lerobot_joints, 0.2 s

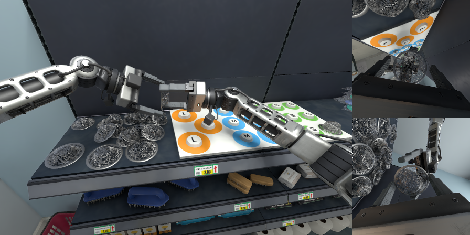R joints 58 39 -52 83 -38 47 -16, 552 -53 1174, 20 98 2, -54 10 84, 87. L joints 90 28 -82 76 -52 47 96, 558 -36 1172, 14 -87 -47, 83 -15 54, 103. Torso joints 479. Base. Head -10 33. Camera 128 -15 1372, 83 -15 -54, -17 -98 0
{"right_j1.pos": 58.4, "right_j2.pos": 38.5, "right_j3.pos": -51.5, "right_j4.pos": 82.7, "right_j5.pos": -37.8, "right_j6.pos": 46.7, "right_j7.pos": -16.4, "right_grip.pos": 80, "left_j1.pos": 89.6, "left_j2.pos": 28.0, "left_j3.pos": -82.1, "left_j4.pos": 76.3, "left_j5.pos": -52.0, "left_j6.pos": 47.3, "left_j7.pos": 95.7, "left_grip.pos": 94, "t1.pos": 478.7, "forward.pos": 0.0, "left.pos": 0.0, "turn_left.pos": 0.0, "pan.pos": -10.0, "tilt.pos": 33.0}

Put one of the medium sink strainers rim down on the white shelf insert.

{"right_j1.pos": 58.4, "right_j2.pos": 38.5, "right_j3.pos": -51.6, "right_j4.pos": 82.9, "right_j5.pos": -37.9, "right_j6.pos": 46.6, "right_j7.pos": -16.3, "right_grip.pos": 72, "left_j1.pos": 90.3, "left_j2.pos": 30.9, "left_j3.pos": -81.3, "left_j4.pos": 78.0, "left_j5.pos": -51.2, "left_j6.pos": 48.9, "left_j7.pos": 95.7, "left_grip.pos": 94, "t1.pos": 478.7, "forward.pos": 0.0, "left.pos": 0.0, "turn_left.pos": 0.0, "pan.pos": -10.0, "tilt.pos": 32.9}
